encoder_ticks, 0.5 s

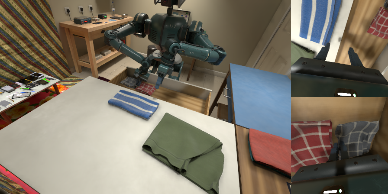R joints 83 18 -115 110 -102 84 -90, 325 -92 665, -4 -29 -96, 11 -95 28, 9. L joints 82 32 -72 86 81 -92 -37, 544 132 859, 13 -14 -98, -99 -3 -13, 59. Torso joints 255. Base. Camera 1177 286 1275, -74 -26 -62, -39 92 7
2989,2254,744,3297,883,3002,1019,9,2983,2417,1225,3029,2972,1004,1627,59,255,0,0,2048

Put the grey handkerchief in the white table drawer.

2988,2290,749,3316,878,2976,1004,34,2983,2417,1225,3029,2973,1004,1626,59,255,0,0,2048
